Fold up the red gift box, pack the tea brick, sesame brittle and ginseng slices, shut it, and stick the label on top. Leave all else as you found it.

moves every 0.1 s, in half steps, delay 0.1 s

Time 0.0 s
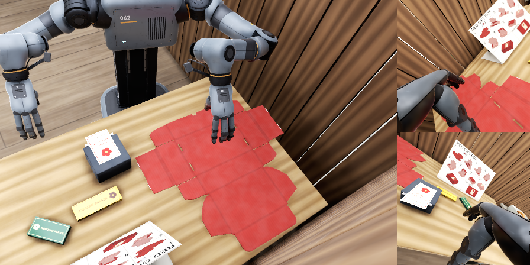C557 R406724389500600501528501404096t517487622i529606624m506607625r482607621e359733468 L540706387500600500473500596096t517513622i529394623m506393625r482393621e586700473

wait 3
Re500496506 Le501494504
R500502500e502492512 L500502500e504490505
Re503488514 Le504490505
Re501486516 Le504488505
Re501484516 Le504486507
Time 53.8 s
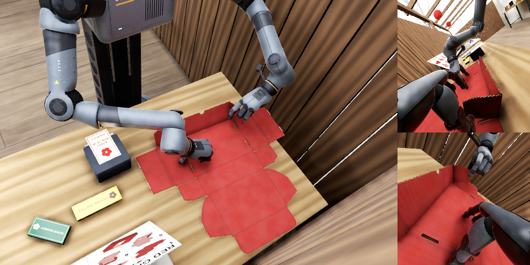C557 R537761386505600501593494537072t517483619i528599625m506544575r487540567e427713396 L573744422476595478569533564041t517493618i527415619m506456575r487460567e578693528

L525436500500498500500
L551458502500490494500t500496493i500505493
L573502503502480489500t500496496i500502497e508478510
L587530502504476486500t500495500i500504499m500500499r500500499
L592538503504476486500t500498498i500501499m500500501r500501500
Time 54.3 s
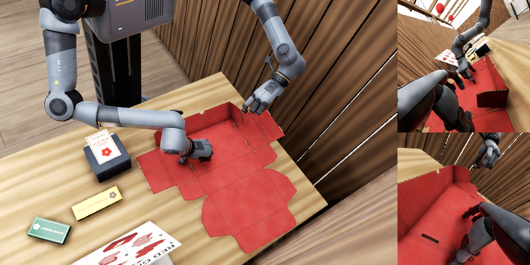C557 R537761386505600501593495537072t517483619i528599625m506544575r487540567e427713396 L585737423484596476564528571031t517487610i527422610m506456575r487460567e580688531

L589544508502476487500t500498499i500502499m500500499r500500499
L585546515501476485500t501495499i500504499m500500497r500500498
L580550525503476484500t500500499i500499499m500500501r500500501
L574554530503478484500m500500501r500500501
L558568527502482489500m500500502e492510509
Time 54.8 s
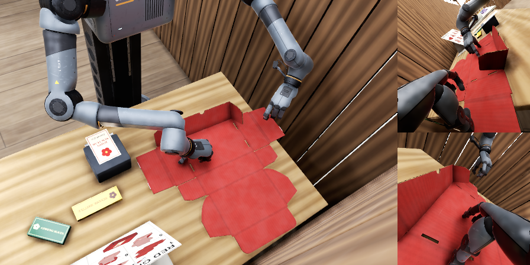C557 R537761386505600501593494537072t517483619i528599625m506544575r487540567e427713396 L609748429502597477550519584026t518483608i527424609m506456574r487460566e579688532

L537574517502488493500i500499500e493518498
L521552506501494496500
L508520497
hold
L501504497
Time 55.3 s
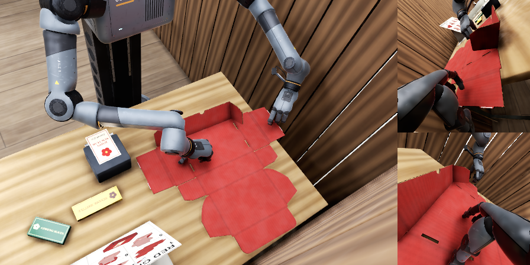C557 R537761386505600501593495537072t517483619i528599625m506544575r487540567e427713396 L615760433509597477545516588029t517485608i527422609m506456575r487460566e577691533

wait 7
Rt500500501
hold
hold
Rt500501500
hold
hold
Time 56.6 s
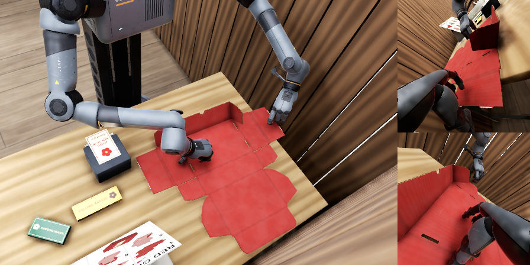C557 R537761387505600501593495537073t516482619i528599625m506544575r487540567e427713396 L615760433509597478545516588029t517485608i527422609m506456575r487460566e577691533

L501508497
L501530497
Rt501500500 L497554497
L483544487
L472524480
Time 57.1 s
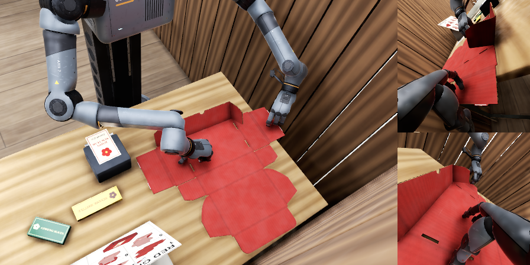C557 R537761386505600501593495537073t516483618i528600625m506544575r487540567e427713396 L615765432509597477544517588028t517485608i527424607m506456575r487460566e576694531

L473518484i500497503
L484510491i500494505
L487498492i500492506
R487544500 L487486492i501492505
L489478491502508499500t503498499i500493503
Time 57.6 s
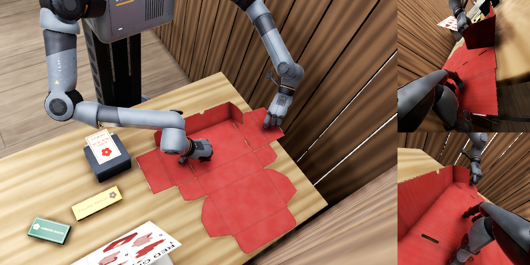C557 R537761387506600501593494537073t516482618i528599625m506544575r487540567e427714396 L612764431509597477545517588030t515486609i527423610m506456575r487460566e576694532

L489470491502516499500t503498500i500499501
L479464488501522502500t503496499i500504499m500500499r500500499
L468462486501526502500t503493499i500508498m500500497r500500497
R487544500 L456462481501528502500t503490498i499509497
L449462475501528502500m500500497r500500497
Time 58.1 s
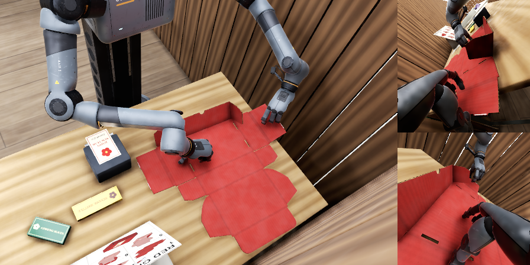C557 R537761387506600501593494537073t517482618i528599625m506544575r487540567e427713396 L609756430506597477557515580031t514488610i527423610m506456574r487460565e578691532

L456470477500526506500t504497498i500496499m500500502r500500503e509490484
L469480483501522510500t505498499i501494501m500500503
L484486491501520510500t505498500
L490486497501518508500
L495488498500512506500t503499500
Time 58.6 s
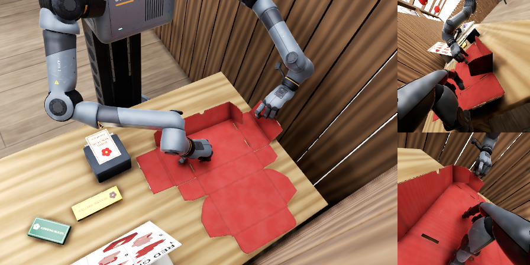C557 R537761386506600501593494537072t516483618i528599625m506544575r487540567e427713396 L601747427498597477573517566029t516485608i527423609m506456575r487460567e580688528

hold
R487544500 L501502497
hold
hold
Lt501500499
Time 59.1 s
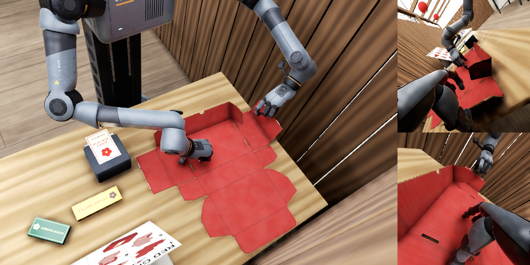C557 R537761386505600501593494537072t516483618i528599625m506544575r487540567e427713396 L600745428494597477576519562028t518484608i527423609m506456575r487460567e581688526

Lt500499499
R487544500 L502504493t499500500i500504500
Lt499500500
Li500505499
Li499505499
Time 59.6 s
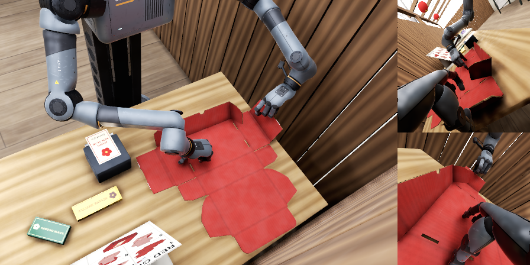C557 R537761386506600501593494537073t516483618i528599625m506544575r487540567e427713396 L600745428494597477576519562027t518484608i527425609m506456575r487460567e581688526

Li499505500
Li499505500
Li499505500
Li499505500
Li499505500
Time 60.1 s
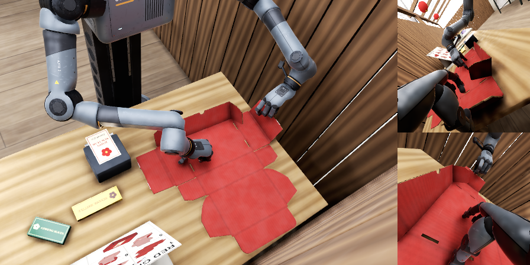C557 R537761386506600501593494537073t516483618i528599625m506544575r487540567e427713396 L600745428494597477576519562023t518484608i526434609m506456575r487460567e581688526

Li499505500
Li499505500
Li499505500
Li499505500
Li499505500
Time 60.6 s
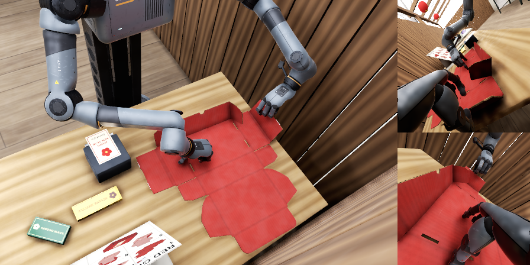C557 R537761386506600501593494537073t516483618i528599625m506544575r487540567e427713396 L600745428494597477576519562019t518484608i525441609m506456575r487460567e581688526

Li499505500
Li499505500
Lt499498500i500501499
Lt500495500i500502498m500500498r500500498
Lt500494499i500502498r500500497
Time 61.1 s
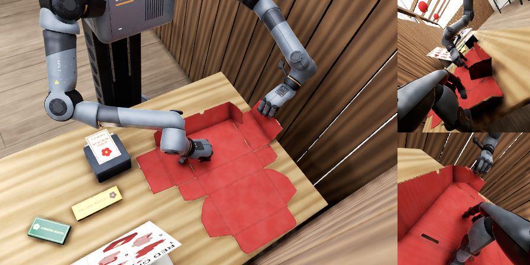C557 R537761386506600501593494537073t516483618i528599625m506544575r487540567e427713396 L600745428494597476576519562015t518484608i524448608m506456575r487460567e581688526

Lm500500497
Lt500497499i500503499
Lt499497500
Lt499497500i500503500m500500499r500499499
Lt499497500m500500499
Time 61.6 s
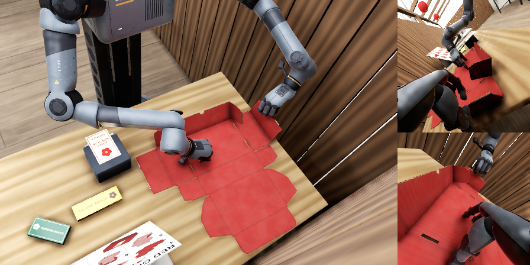C557 R537761386506600501593494537073t516483618i528599625m506544575r487540567e427713396 L600745428494597476576519562008t518478607i524451607m506456572r487460564e581688526

Li500502500
Lt500497500i500503499
Lt500497500
Lt500496500i500502499
Li500502500
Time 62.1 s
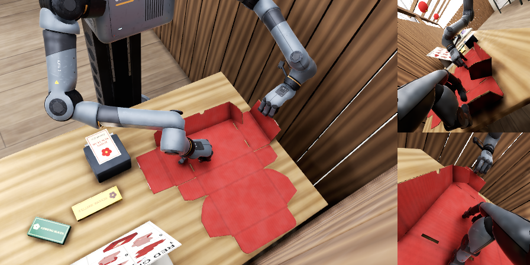C557 R537761386506600501593494537073t516483618i528599625m506544575r487540567e427713396 L600745428494597476576519562002t518474607i524455606m506456571r487459563e581688526

Lt500497500i500501500
hold
Lt500498500
L497504492502500499500
L490502489505500496500t499498499
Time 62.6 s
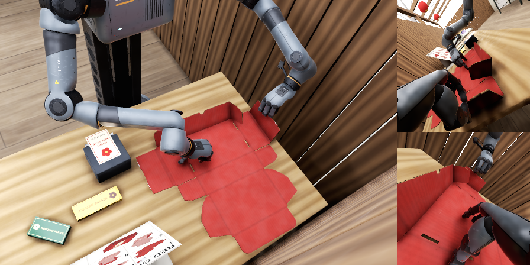C557 R537761386506600501593494537073t516483618i528599625m506544575r487540567e427713396 L600745428494597476576519562000t518471607i524456606m506456571r487459563e581688526

L479492482509500489500
L466476476515500482500
L456466471518500479500t500498499i500502499
L450464466519500476500t500497499i500502498r500500499
L443468462521500474500t501496499i500503498m500500499
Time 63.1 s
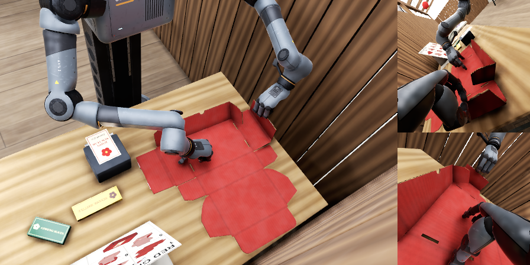C557 R537761387506600501593494537073t516483618i528599625m506544575r487540567e427713396 L593740424506599486577504563000t517470607i524456606m506456571r487459563e583684526

L438476460521498474500t501496498m500500498r500500498
L437486458519498476500t500495498i500500499
L442494461518500479500t500495498
L453502467517500482500t501494498i500501498m500500499
L466508474512500485500i500502498r500500499
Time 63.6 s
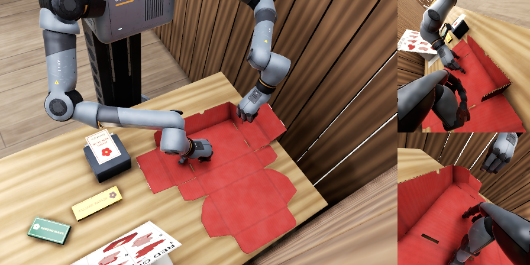C557 R537761386506600501593494537073t516483618i528599625m506544575r487540567e427713396 L577734415528596504575475562000t517467606i524455606m506456569r487459561e585682514

L498504494501500497500t501494498i500503498m500500499
L543494519490500514500t501497499i500502499m500500497r500499497
L579492541482500523500t500502501i500498502
L597500549479502526500m500499498
L596516547480502528500i500498501m500500501r500500501
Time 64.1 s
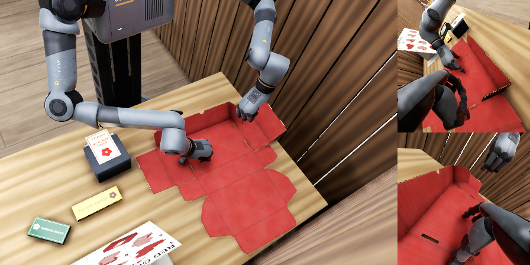C557 R537761386506600501593494537073t517483618i528599625m506544575r487540567e427713396 L583732419524597500576481562000t517467607i524453607m506456566r487458558e585680521

L588530542480500528500t501498499i500502499m500500502r500501502
L562528527486500520500t501491496i499508494
L529516511494500508500t501489495i499509493m500499500r500500501
R487544500 L508506497t501493497i500506496m500500497r500499498
Lt501499500i500502499m500500497
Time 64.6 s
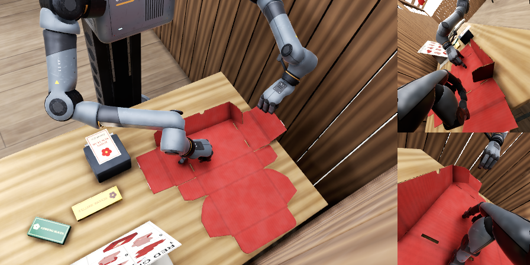C557 R537761387506600501593494537073t517483618i528599625m506544575r487540567e427713396 L598737427508599487578502563000t517465605i524454606m506456567r487459560e583681527

Lt500504501i500497501m500500497r500499497
Lt500505501m500500499
Lt500503501i500497501m500500502r500500501
Lt501497499i500502498m500500504r500501503
Lt501490496i499508494
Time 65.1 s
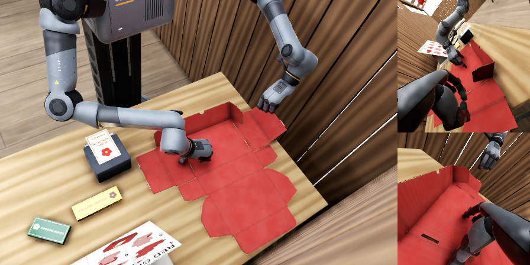C557 R537761386506600501593494537073t517483618i528599625m506544575r487540567e427713396 L598737427508599488577502563000t517468606i524452608m506456564r486457557e583681527

Lt502485493i499513491m500500501r500500501
Lt501489495i499509494m500500497r500499498
Lt501496498i499505496
Lt501501500i500500499m500500497r500499498
Lt500506502i500496502m500500497r500499498
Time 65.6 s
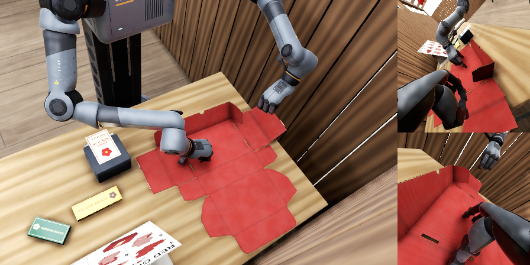C557 R537761386506600501593494537073t517483618i528599625m506544575r487540567e427713396 L598737427508599488577502563000t517464605i524454606m506455565r486457558e583681527

Lm500500499r500500499
Lm500500502r500501501
Lt501496498i500504497m500500505r500502503
Lt502488495i499510493m500500503
Lt500499501i500497501m500501510r500502509
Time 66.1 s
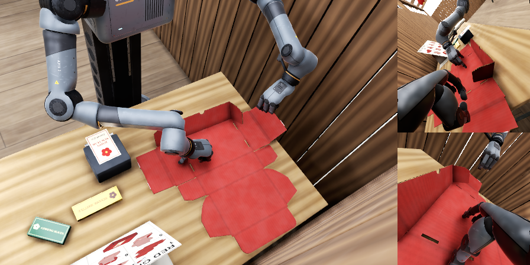C557 R537761386506600501593494537073t517483618i528599625m506544575r487540567e427713396 L598737427508599488577502563000t517467606i524453606m506456566r487458559e583681527

Lt500498502
Lt500498503i500495503
Lt500496501
Lt500495501i500500501
Lt500495500i500501500
